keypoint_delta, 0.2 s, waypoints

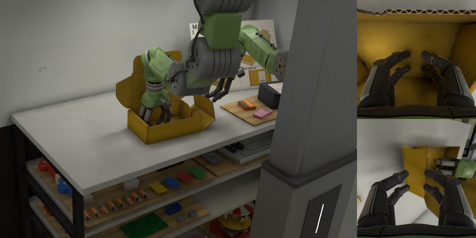R 165 717 1628, -51 79 -34, -66 -61 -44, 32, tips 18 -23 146, 18 24 147, -18 24 147, -18 -23 147. L -20 808 1523, 7 100 6, -84 8 -53, 22, tips 19 17 145, 18 -20 146, -18 -21 147, -18 18 145. Base. Camera 826, 3 45 89, 100 -8 0

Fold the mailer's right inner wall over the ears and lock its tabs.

R503503502496498497503503501t500500500i500500500m500499500r500500500 L500506498496500500504499504t500504502i500500500m500500500r500502501 B500500500
